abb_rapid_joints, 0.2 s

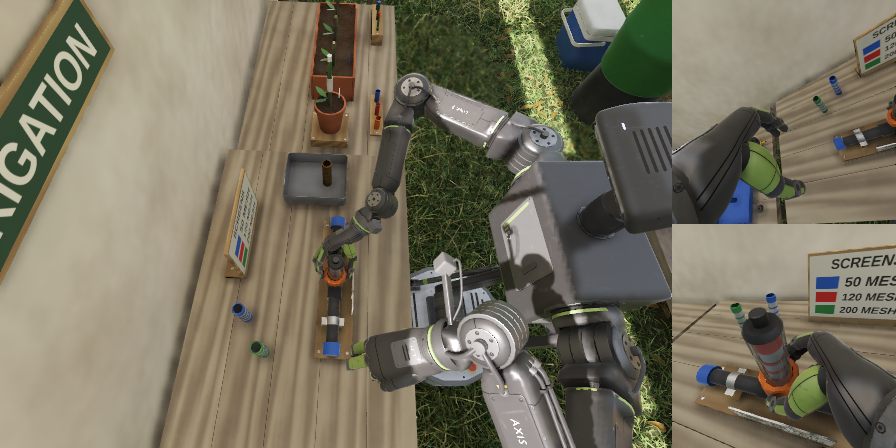R joints 86 41 -108 115 -155 38 -50, 495 -7 103, 5 70 -72, 100 -8 -1, 52, tips 15 14 124, 25 81 126, 7 81 125, -10 42 56, -22 42 51. L joints 124 55 -85 119 87 -99 71, 418 218 362, 0 0 -100, -99 -17 0, 75, tips 15 -2 124, 24 -92 126, 6 -92 126, -10 -40 66, -21 -39 59. Torso joints 407. Base. Camera 504 276 983, -1 -44 -90, -100 1 1
T_ROB_R: MoveAbsJ [86.4,40.6,-107.7,114.5,-154.8,38.1,-50.3], vmax, fine, tool0;
T_ROB_R: g_MoveTo 51.8;
T_ROB_R: Set_thumb [15.4,14.2,124.3];
T_ROB_R: Set_index [24.7,80.5,125.6];
T_ROB_R: Set_middle [7.0,81.5,125.2];
T_ROB_R: Set_ring [-10.0,42.4,55.9];
T_ROB_R: Set_little [-21.8,41.7,50.6];
T_ROB_L: MoveAbsJ [123.9,55.1,-84.8,119.1,87.4,-98.8,71.4], vmax, fine, tool0;
T_ROB_L: g_MoveTo 75.2;
T_ROB_L: Set_thumb [14.8,-1.7,124.5];
T_ROB_L: Set_index [24.3,-92.0,125.6];
T_ROB_L: Set_middle [6.0,-91.8,125.6];
T_ROB_L: Set_ring [-9.8,-40.3,65.9];
T_ROB_L: Set_little [-21.4,-39.1,59.4];
Set_torso [407.2];
Set_base [0.0,0.0,0.0];

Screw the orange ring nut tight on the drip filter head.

T_ROB_R: MoveAbsJ [86.4,32.7,-109.3,119.8,-162.2,65.8,-27.4], vmax, fine, tool0;
T_ROB_R: g_MoveTo 36.7;
T_ROB_R: Set_thumb [17.2,39.5,119.3];
T_ROB_R: Set_index [22.7,66.6,123.3];
T_ROB_R: Set_middle [6.3,69.1,122.9];
T_ROB_R: Set_ring [-10.1,42.7,55.9];
T_ROB_R: Set_little [-21.1,40.9,51.0];
T_ROB_L: MoveAbsJ [124.0,54.9,-84.8,118.9,87.4,-98.8,71.3], vmax, fine, tool0;
T_ROB_L: g_MoveTo 75.3;
T_ROB_L: Set_thumb [14.9,-1.6,124.5];
T_ROB_L: Set_index [24.2,-92.2,125.6];
T_ROB_L: Set_ring [-9.8,-40.4,65.7];
T_ROB_L: Set_little [-21.2,-39.2,59.2];
